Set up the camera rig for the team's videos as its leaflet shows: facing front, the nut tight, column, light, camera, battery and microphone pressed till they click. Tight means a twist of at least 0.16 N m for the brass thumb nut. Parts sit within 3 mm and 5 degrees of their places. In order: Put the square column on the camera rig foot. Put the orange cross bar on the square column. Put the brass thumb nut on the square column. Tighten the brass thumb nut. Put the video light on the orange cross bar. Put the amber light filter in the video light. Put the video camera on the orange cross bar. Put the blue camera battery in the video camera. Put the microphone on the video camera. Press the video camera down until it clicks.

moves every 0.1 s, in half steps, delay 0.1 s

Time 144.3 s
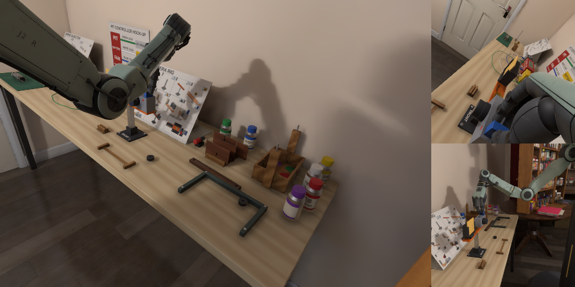C530 R443573472496600501426496567010t519540649i531568650m508570649r487552567e439551383

R500500500
hold
hold
R501504497501500502500t502521493i497488495m500491496
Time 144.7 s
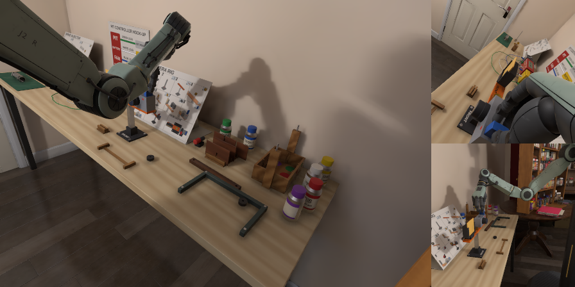C530 R443573472496600501425496567010t519540649i531568650m508570649r487552567e439551383

R503510496502500504500t502523492i497487495
R503516496502500504500
R501518497
R502524499501500502500
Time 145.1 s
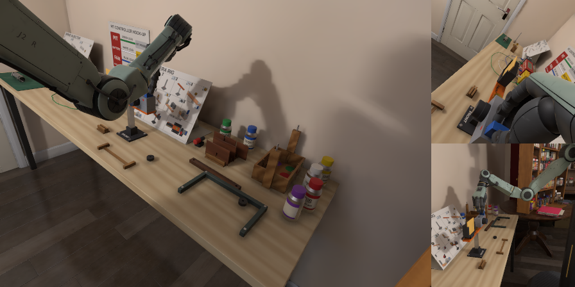C530 R443574472494600502426494566009t519540648i530567650m508570649r487552567e439552382

R500528500
R500532500
R500530500500500500500
R500520500
